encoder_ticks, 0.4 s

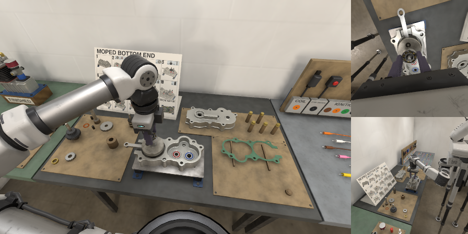R joints -89 102 73 130 69 95 47, 560 126 981, -1 -1 -100, 100 -1 -1, 38. Torso joints 595. Base. Camera 251 9 1389, 70 8 -71, 12 -99 0
1035,3204,2874,3526,2836,3134,2582,38,595,0,0,2048

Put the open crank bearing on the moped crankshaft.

1035,3192,2899,3537,2860,3121,2578,0,595,0,0,2048
